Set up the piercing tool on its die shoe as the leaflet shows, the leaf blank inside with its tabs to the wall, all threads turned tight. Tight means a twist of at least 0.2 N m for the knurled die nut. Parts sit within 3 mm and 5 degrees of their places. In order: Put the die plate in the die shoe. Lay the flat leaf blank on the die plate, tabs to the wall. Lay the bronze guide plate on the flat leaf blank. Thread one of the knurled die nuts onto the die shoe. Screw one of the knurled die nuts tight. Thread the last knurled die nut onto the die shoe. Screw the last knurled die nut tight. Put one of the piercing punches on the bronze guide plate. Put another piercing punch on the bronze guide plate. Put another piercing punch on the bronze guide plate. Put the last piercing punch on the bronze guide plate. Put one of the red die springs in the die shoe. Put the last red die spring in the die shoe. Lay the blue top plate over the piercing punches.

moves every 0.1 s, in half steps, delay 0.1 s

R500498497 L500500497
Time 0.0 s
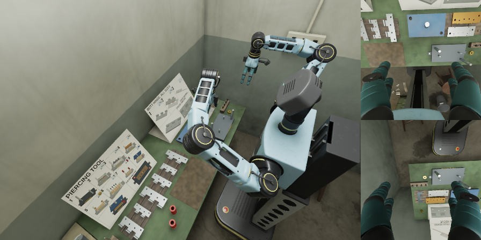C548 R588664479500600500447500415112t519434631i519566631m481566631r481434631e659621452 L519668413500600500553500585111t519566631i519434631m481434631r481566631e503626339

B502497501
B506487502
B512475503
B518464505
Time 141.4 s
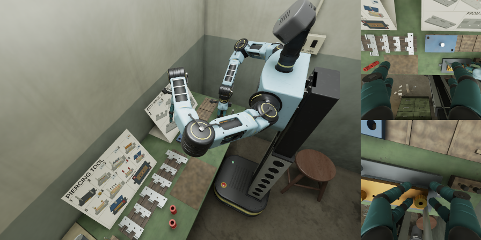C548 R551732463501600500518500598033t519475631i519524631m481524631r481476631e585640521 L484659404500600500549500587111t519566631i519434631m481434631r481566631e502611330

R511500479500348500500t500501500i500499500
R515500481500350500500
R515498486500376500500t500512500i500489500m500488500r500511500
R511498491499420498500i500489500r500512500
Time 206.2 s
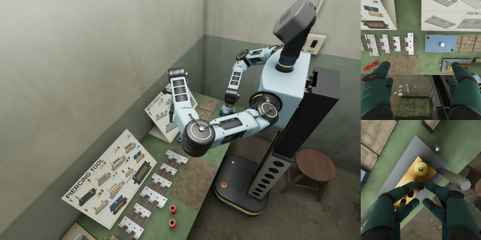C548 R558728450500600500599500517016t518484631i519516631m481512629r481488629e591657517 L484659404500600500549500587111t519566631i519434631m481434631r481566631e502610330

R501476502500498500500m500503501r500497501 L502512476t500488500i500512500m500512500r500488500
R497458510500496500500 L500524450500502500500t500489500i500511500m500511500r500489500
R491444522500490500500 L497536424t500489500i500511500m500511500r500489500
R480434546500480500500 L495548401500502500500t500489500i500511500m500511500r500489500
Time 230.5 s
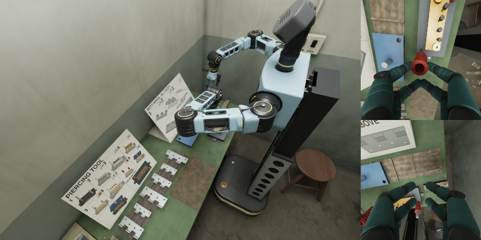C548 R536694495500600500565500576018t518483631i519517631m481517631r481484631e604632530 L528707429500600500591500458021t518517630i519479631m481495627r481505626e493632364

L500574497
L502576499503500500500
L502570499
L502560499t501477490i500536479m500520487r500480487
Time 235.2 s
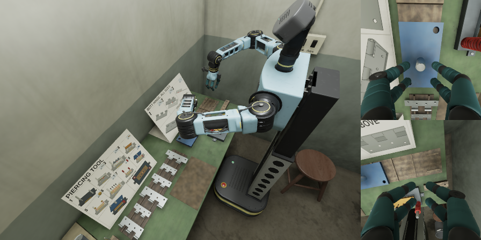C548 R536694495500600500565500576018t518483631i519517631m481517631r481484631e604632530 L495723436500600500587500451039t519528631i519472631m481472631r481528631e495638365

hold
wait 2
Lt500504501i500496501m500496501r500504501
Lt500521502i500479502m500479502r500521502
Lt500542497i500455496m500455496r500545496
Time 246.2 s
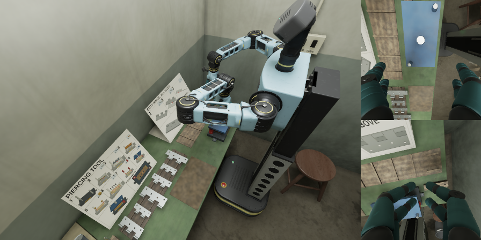C548 R536694495500600500565500576018t518483631i519517631m481517631r481484631e604632530 L542692434500600500587500451111t519573627i519427627m481427627r481573627e495626376

hold
hold
hold
hold
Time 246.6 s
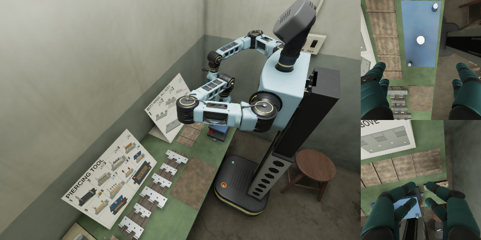C548 R536694495500600500565500576018t518483631i519517631m481517631r481484631e604632530 L542692434500600499587500451111t519573627i519427627m481427627r481573627e495626376

hold
hold
hold
hold
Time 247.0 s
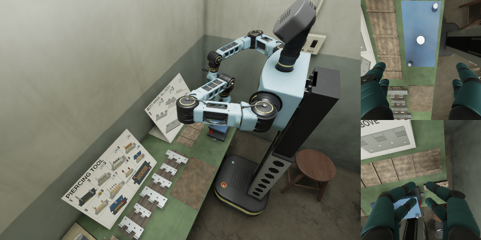C548 R536694495500600500565500576018t518483631i519517631m481517631r481484631e604632530 L542692434500600499587500451111t519573627i519427627m481427627r481573627e495626376

done
